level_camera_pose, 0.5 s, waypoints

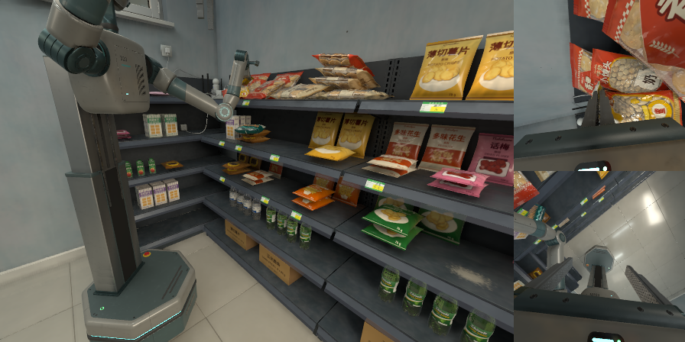R -212 -310 1045, 0 100 0, -7 0 -100, 128. L -54 -153 1653, 15 34 93, 6 93 -35, 3. Camera 1249, 0 30 95, 100 -1 0
R447422511500600500493500400128 L486462663515534593506593465003

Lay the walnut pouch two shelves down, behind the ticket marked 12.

R447423511500600500493500400128 L485443654515535593505593464000
